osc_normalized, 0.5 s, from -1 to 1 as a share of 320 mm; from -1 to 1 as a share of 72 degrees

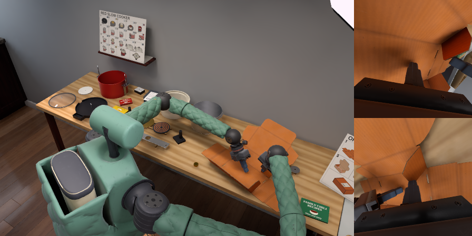R 779 -245 73, 15 33 -93, 7 -94 -33, 0. L 739 -161 22, 4 -57 -82, 5 -82 57, 0. Base. Camera -215 -872 1289, 45 65 -62, 81 -58 -2

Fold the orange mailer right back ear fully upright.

[-0.044, -0.072, 0.081, -0.047, 0.024, 0.004, 1.00, -0.020, 0.093, 0.027, 0.040, 0.003, 0.000, 1.00, 0.000, 0.000, 0.000]
